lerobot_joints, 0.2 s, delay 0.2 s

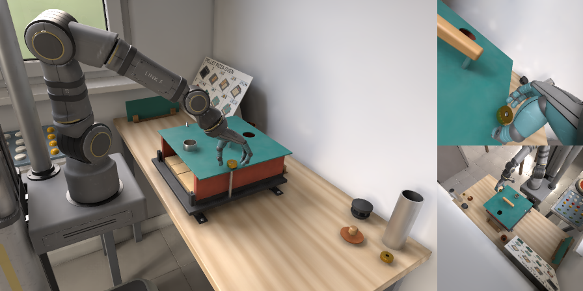R joints -34 -14 -59 131 -21 20 10, 407 -158 163, 0 0 -100, 94 -35 0, 48, tips 13 8 104, 18 68 105, 3 69 105. Torso joints 515. Base. Camera 7 -748 601, 45 75 -48, 87 -50 4
{"j1.pos": -34.1, "j2.pos": -13.5, "j3.pos": -58.7, "j4.pos": 131.2, "j5.pos": -21.2, "j6.pos": 20.1, "j7.pos": 10.3, "grip.pos": 59, "thumb_x.pos": 12.6, "thumb_y.pos": 8.1, "thumb_z.pos": 104.2, "index_x.pos": 17.7, "index_y.pos": 68.4, "index_z.pos": 105.3, "middle_x.pos": 3.4, "middle_y.pos": 68.7, "middle_z.pos": 105.1, "t1.pos": 514.9, "forward.pos": 0.0, "left.pos": 0.0, "turn_left.pos": 0.0}

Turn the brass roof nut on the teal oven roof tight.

{"j1.pos": -40.5, "j2.pos": -10.6, "j3.pos": -65.2, "j4.pos": 128.9, "j5.pos": -16.2, "j6.pos": 19.5, "j7.pos": 6.3, "grip.pos": 58, "thumb_x.pos": 12.8, "thumb_y.pos": 9.9, "thumb_z.pos": 104.1, "index_x.pos": 17.7, "index_y.pos": 68.1, "index_z.pos": 105.3, "middle_x.pos": 3.4, "middle_y.pos": 68.7, "middle_z.pos": 105.0, "t1.pos": 514.9, "forward.pos": 0.0, "left.pos": -0.1, "turn_left.pos": 0.0}
